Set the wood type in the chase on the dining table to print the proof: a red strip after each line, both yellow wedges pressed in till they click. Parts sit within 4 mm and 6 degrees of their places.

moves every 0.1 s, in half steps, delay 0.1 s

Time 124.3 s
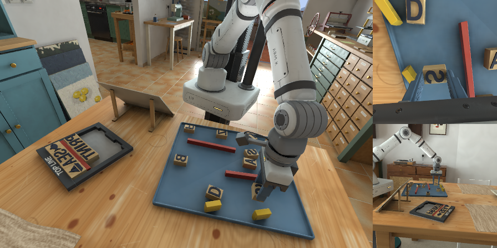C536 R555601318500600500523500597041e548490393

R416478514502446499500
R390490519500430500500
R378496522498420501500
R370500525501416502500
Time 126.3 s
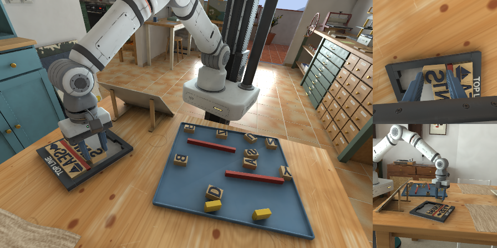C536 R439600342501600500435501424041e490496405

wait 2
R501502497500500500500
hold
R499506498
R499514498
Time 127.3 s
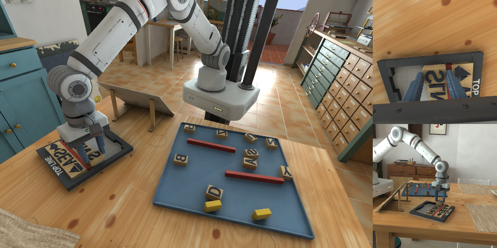C536 R437604342501600501438501422041e488499404

R498524501
R498524497
R497518495
R497510495
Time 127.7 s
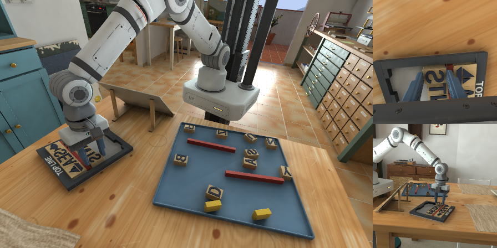C536 R437607343501600501438501422041e487500403

R497506495
R498504497
hold
hold
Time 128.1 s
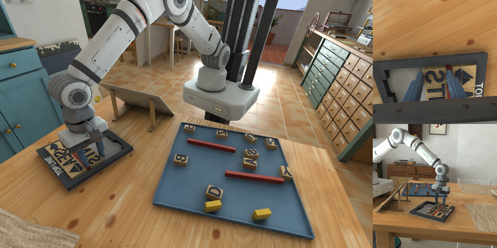C536 R436608342501600501438501422041e486502402

hold
R501502497498500501510
R501502497498500501503
R501500497500500500500
R498492494
R499486496
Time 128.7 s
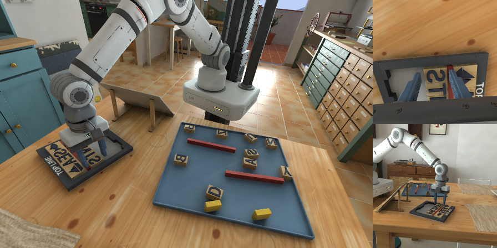C536 R437608343501600500438500422048e486501403

R500484500
R503484501500500500477
R508472502500498500500
R522454505500496500500
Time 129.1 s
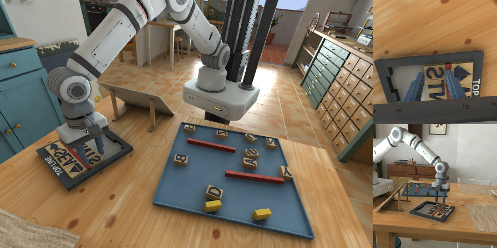C536 R437604342501600500438501422035e487499404

R546454516500492500500
R567468523500490500500
R585482528500488500500
R594490532502486499500
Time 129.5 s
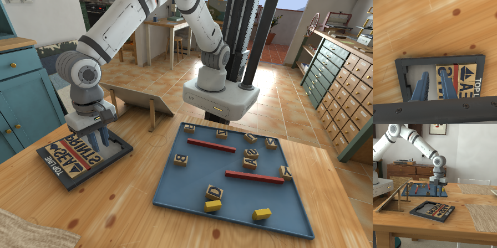C536 R447595346500600500442500418021e496487409

R600498533502484499500
R601502535502484499500
R601504534500486500500
R601502534500486500500
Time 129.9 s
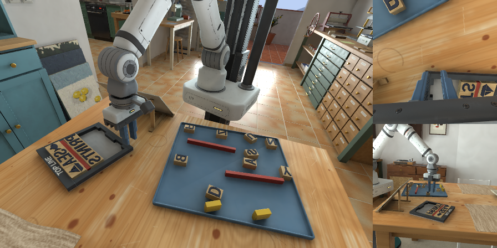C536 R465594353500600500451500413021e505479414

R601502535502484499500
R601504534502484499500
R598504534502484499500
R599504536500486500500
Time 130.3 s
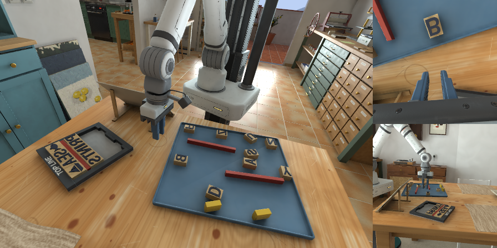C536 R486594360500600500461500408021e516471419

R601508534500486500500
R600514533501484497500
R591526529501486497500
R577536526502488499500
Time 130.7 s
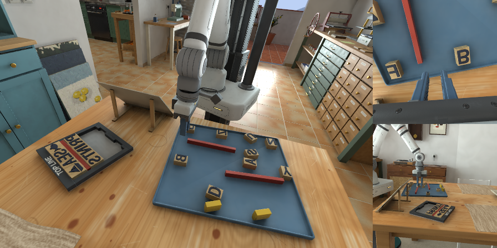C536 R507595368500600500471500404021e526467425

R555540519502492499500
R534538509
R514524503499498498500
R504510499
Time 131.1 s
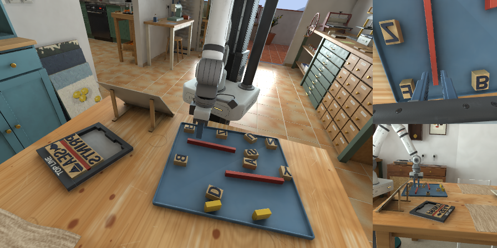C536 R519602372500600501476501403021e530467422

hold
hold
R501520497
R502534496
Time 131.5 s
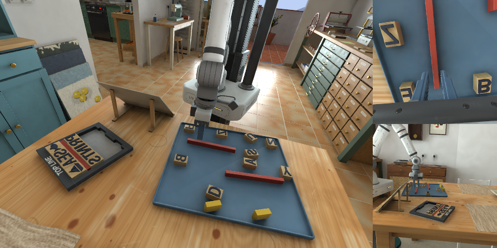C536 R520603372501600500477500403021e530467422

R502538496
R501530497
R500520500
hold
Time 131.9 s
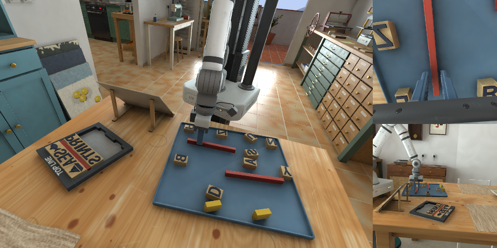C536 R520609372501600500477500403021e529470417

R501506497
R501504497501500502486
hold
hold
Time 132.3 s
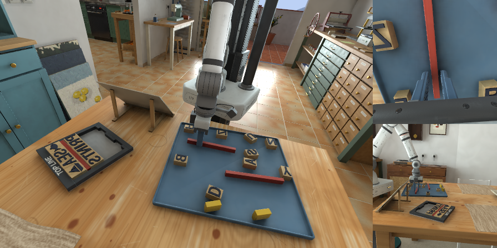C536 R520610372500600500477500403021e529471416

hold
hold
hold
R499484498
R498464497
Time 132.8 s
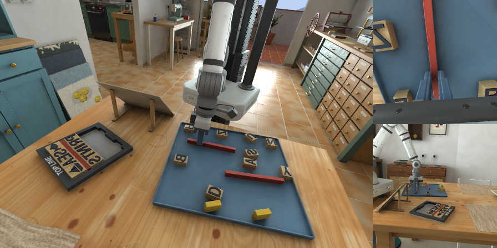C536 R520610372500600500477500403011e529471416

R491456489
R479462478500502500500
R458472458502506499500
R439480442501508497500
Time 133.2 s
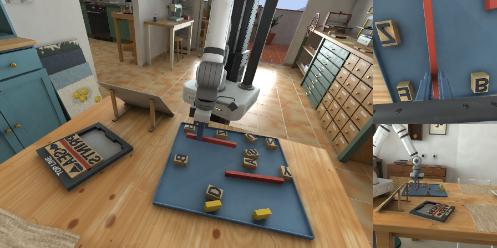C536 R518602370500600500477500403011e530468421

R420490432499510498500
R410496432500512500500
R406500437500512500500
R405502445500512500500
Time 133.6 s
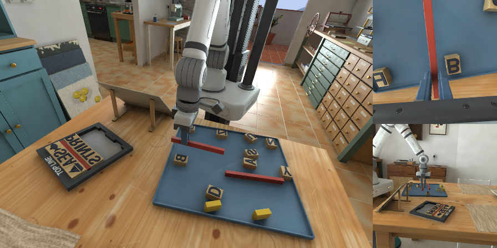C536 R501598356501600501469501405011e520474414

R404504455498512501500
R405504464498512501500
R404504474500512500500
R404502481500512500500
